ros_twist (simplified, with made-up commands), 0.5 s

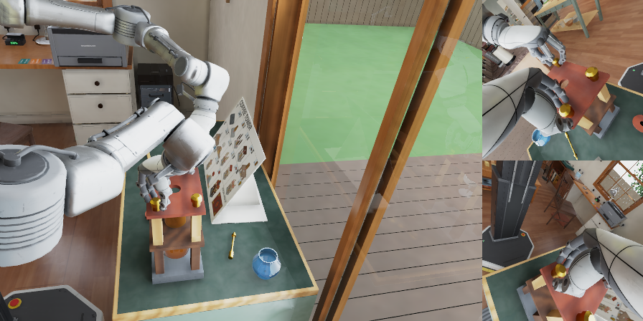R 511 -179 284, 1 0 -100, -55 84 0, 30, tips 15 27 134, 26 73 135, 7 73 135, -11 43 66. L 609 -37 285, 0 2 -100, 42 91 2, 31, tips 15 -27 134, 26 -74 135, 6 -74 135, -11 -44 70. Base. Camera 518 -844 866, 23 79 -57, 97 -21 9

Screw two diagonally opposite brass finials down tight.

right_twist: {linear: {x: -0.001, y: 0.002, z: 0.002}, angular: {x: 0.00, y: 0.00, z: 1.16}}
right_gripper: {position: 0.030}
right_thumb: {thumb_x: 0.000, thumb_y: 0.000, thumb_z: 0.000}
right_index: {index_x: 0.000, index_y: 0.000, index_z: 0.000}
right_middle: {middle_x: 0.000, middle_y: 0.000, middle_z: 0.000}
right_ring: {ring_x: 0.000, ring_y: 0.001, ring_z: 0.005}
left_twist: {linear: {x: -0.001, y: 0.003, z: 0.000}, angular: {x: -0.01, y: 0.01, z: 1.12}}
left_gripper: {position: 0.030}
left_thumb: {thumb_x: 0.000, thumb_y: -0.002, thumb_z: 0.000}
left_index: {index_x: 0.000, index_y: 0.000, index_z: 0.000}
left_middle: {middle_x: 0.002, middle_y: 0.000, middle_z: 0.000}
left_ring: {ring_x: 0.000, ring_y: 0.000, ring_z: 0.002}
cmd_vel: {linear: {x: 0.000, y: 0.000}, angular: {z: 0.000}}
